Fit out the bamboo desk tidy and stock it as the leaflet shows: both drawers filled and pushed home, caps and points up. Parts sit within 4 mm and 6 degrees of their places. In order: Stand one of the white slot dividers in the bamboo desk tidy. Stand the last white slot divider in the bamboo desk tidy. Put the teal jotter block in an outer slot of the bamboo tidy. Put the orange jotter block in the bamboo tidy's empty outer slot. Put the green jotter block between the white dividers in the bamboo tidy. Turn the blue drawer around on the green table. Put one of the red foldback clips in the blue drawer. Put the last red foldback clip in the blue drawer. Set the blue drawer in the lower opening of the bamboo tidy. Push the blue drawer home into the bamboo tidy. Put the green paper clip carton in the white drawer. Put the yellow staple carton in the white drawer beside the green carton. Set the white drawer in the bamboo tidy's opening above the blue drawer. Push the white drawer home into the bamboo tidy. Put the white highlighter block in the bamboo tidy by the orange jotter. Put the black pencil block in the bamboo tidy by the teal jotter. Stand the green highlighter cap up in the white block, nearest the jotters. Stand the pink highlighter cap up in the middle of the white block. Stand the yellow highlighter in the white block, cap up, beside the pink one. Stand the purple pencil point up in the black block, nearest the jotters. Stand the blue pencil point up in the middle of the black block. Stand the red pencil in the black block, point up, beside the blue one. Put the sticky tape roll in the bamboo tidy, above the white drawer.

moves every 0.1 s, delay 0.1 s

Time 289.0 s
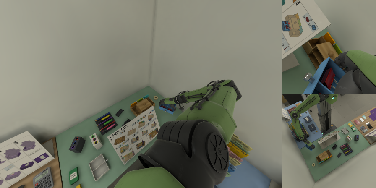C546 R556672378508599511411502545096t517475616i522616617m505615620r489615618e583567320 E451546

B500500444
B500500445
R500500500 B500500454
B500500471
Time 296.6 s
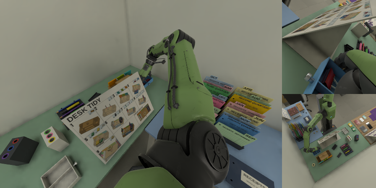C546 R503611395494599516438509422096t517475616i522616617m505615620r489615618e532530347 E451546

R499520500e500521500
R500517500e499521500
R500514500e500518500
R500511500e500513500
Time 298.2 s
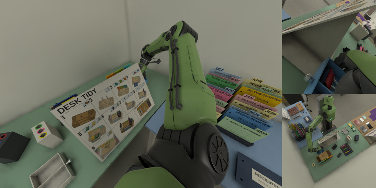C546 R492606387491599510438502421096t517475616i522616617m505615620r489615618e532524345 E451546

hold
R500499499
hold
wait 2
R500502500
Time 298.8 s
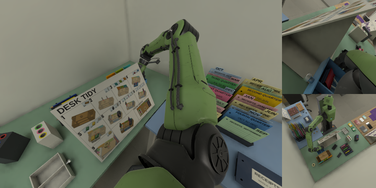C546 R490605385490599509439501421096t517475616i522616617m505615620r489615618e532523345 E451546

R500509500e500509500
R500517500e501518500
R500522500e500522500
R499522500e500521500
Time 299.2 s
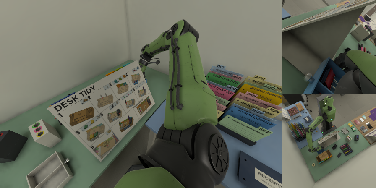C546 R490606385490599509439501421096t517475616i522616617m505615620r489615618e532522345 E451546

R499519500e500520500
R499512500e500515500
R500504500
hold
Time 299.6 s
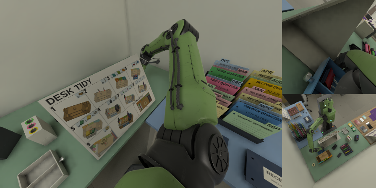C546 R490605385490599509439501421096t517475616i522616617m505615620r489615618e532523345 E451546

hold
hold
hold
R498500501501500500500
R497500502502501500500
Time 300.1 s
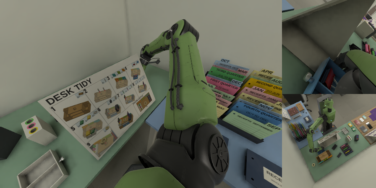C546 R490605385490599509439501421096t517475616i522616617m505615620r489615618e532523345 E451546

R496500502502501500500
R495499502502500499500
R495499503503500499500
R495500503503501499500
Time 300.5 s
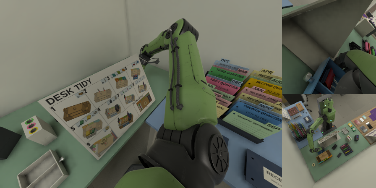C546 R488606386490599512438503421096t517475616i522616617m505615620r489615618e530522345 E451546

hold
hold
hold
B504500500
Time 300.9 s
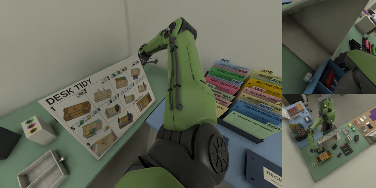C546 R487606387491599514438506422096t517475616i522616617m505615620r489615618e530522345 E451546

B513500500
B521500500
B520500500
hold
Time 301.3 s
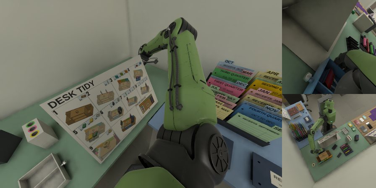C546 R487606387491599514438506422096t517475616i522616617m505615620r489615618e531522344 E451546

hold
hold
hold
hold
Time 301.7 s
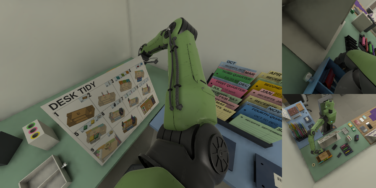C546 R487606387491599514438505422096t517475616i522616617m505615620r489615618e529522345 E451546

hold
hold
hold
hold
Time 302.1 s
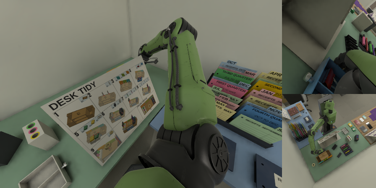C546 R487606387491599514438505422096t517475616i522616617m505615620r489615618e530522345 E451546

R500500500500500500500t497504502i500490504m500492502r500492503
Rt499501500i500498501m500498500r500498501
Rt500499499i500501499m500501499r500501499
Rt500498498i500502498m500503498r500502498
Rt499497498i500502498m500503498r500503498
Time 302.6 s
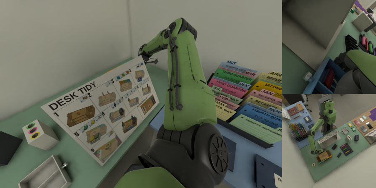C546 R487606387491599514438505422096t519474616i522618616m505617620r488616617e530522345 E451546

Rt496495496i500505496m500506495r500506495
Rt498495496i500507495m500507494r500507494
Rt498497497i500504498r499507494
hold
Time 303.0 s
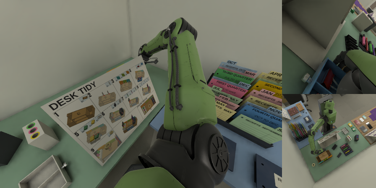C546 R487606387491599514438506422096t516470613i522622613m505621616r488620614e530522345 E451546

Rm499501499
hold
hold
R500499500
R500493500e500494500
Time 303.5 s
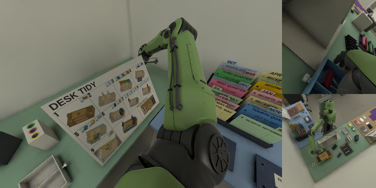C546 R487606387491599514438505422096t516468611i522625612m504626612r488626609e530522345 E451546

R500485499e500485500
R500478499e500478500
R500474499e500477500
R500474499e500477500
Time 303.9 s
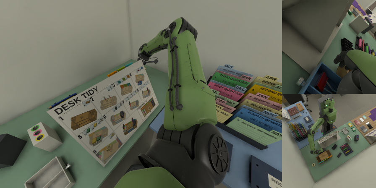C546 R487605387491599514438505422096t516468611i522625612m504626612r488626609e530522345 E451546

R500477500e500478500
R500483500e500481500
R500492499e500489500
hold
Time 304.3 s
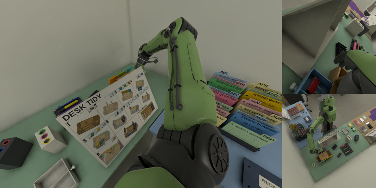C546 R487605387491599514438505422096t516468611i522625612m504626612r488626609e530522345 E451546

hold
hold
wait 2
Rt510508505i500502498m500501500
Rt542533508i502508494m500508500r499503499
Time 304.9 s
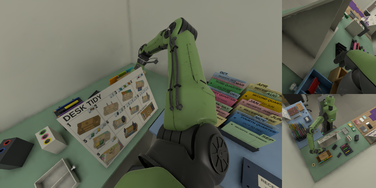C546 R487606386491599514438505422096t516468611i522625612m504626612r488626609e530522345 E451546

Rt562565497i503510493m500515498r498507497
Rt555591476i504513491m500520494r496515492
Rt515598459i503510492m501516493r496515491
Rt483577462i502507493r497509494
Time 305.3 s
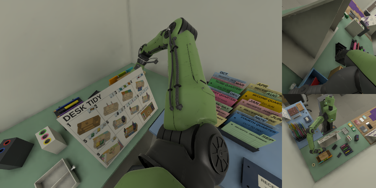C546 R487606387491599514438505422096t578526610i524635605m504641610r485634606e530522345 E451546

Rt478543477i501504495r499504496
Rt486512496i498496504m500499502
Rt491492510i492469524m499468519r500484512
Rt487476516i490435531m499418512r503440522
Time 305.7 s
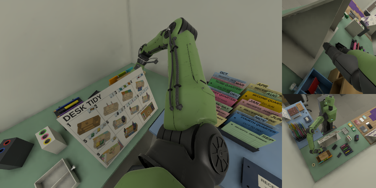C546 R487606386491599514438505422030t564601573i526642598m505650605r483644598e530522345 E451546

Rt476463511i493421521m501403478r506404495
Rt466456498i498438506m503429452r507417458
Rt473466493m502472457r503455448
Rt483481494
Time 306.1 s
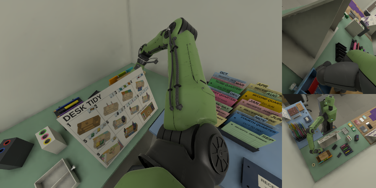C546 R487606387491599514438505422000t545573589i516572629m504557606r488564612e530522345 E451546

Rt492492497i500497499m500499494
R500500500t496496498i500496499r500500497
R504504498501495503500i500496499
R510510495501488507500i501496499
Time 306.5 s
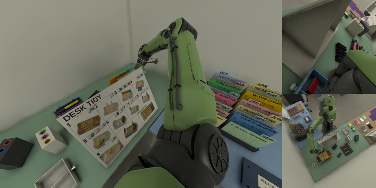C546 R487606387491599514438505422000t522546581i517552625m506544574r490540567e530522345 E451546

R518516490502481512500
R524521487503476516500
R526522483504474520500
R525521481504475522500
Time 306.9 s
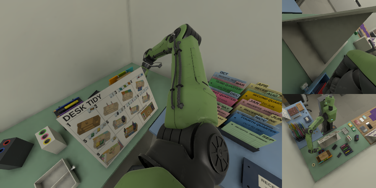C546 R494612383471595512460499408000t521544580i517548625m506544574r490540567e536527345 E451546

R519515484504480518500
R512510489503487513500
R506505494502493507500
hold
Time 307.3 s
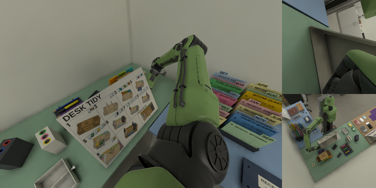C546 R501619376444583504489498401000t521544580i518548625m506544574r490540567e545535345 E451546

hold
hold
R499503500e499503500
R500510500e500510500
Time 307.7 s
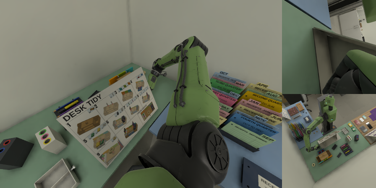C546 R502619375442581504491498400000t521544580i518548625m506544574r490540567e545535345 E451546

R500514500e500514500
R500512500e500512500
hold
hold
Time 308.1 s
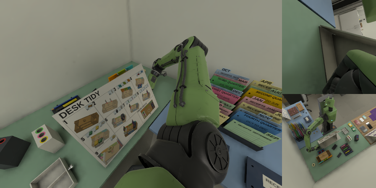C546 R502619375442581504491498400000t521544580i518548625m506544574r490540567e545535345 E451546

hold
hold
R499500501
R494500503502500499500
R490500506504501498500
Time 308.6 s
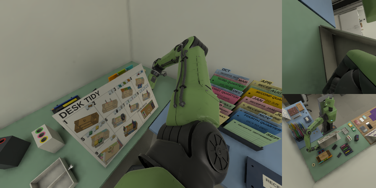C546 R502619375442582504491499400000t521544580i518548625m506544574r490540567e545535345 E451546

R488499508505502498500
R487499509506501498500
R487499509506501498500
R487499509506501498500
